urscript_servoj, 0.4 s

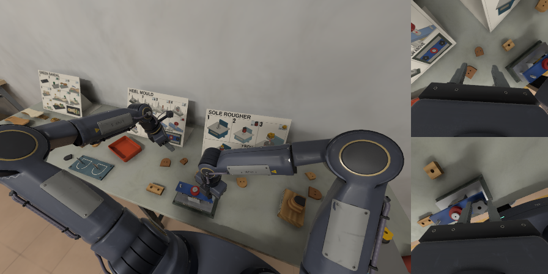R joints -22 48 40 107 133 -62 111, 304 87 119, 0 0 -100, -38 -92 0, 34. L joints 71 26 67 101 148 -57 -43, 456 336 178, 24 -25 -94, -72 -70 0, 58. Torso joints 514. Base. Camera 50 27 710, 67 21 -71, 30 -95 0
servoj([-0.3764, 0.8461, 0.7035, 1.8652, 2.3238, -1.0874, 1.9423]) # right
rq_move(175) # right
servoj([1.2442, 0.4483, 1.1660, 1.7596, 2.5842, -0.9887, -0.7484]) # left
rq_move(121) # left
set_torso([0.514])
set_base([0.000, 0.000, 0.0000])

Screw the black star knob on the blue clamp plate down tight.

servoj([-0.4812, 0.7911, 0.5522, 1.8613, 2.4378, -1.0217, 2.5350]) # right
rq_move(255) # right
servoj([1.2429, 0.4486, 1.1655, 1.7587, 2.5838, -0.9893, -0.7478]) # left
set_base([0.000, 0.000, 0.0002])
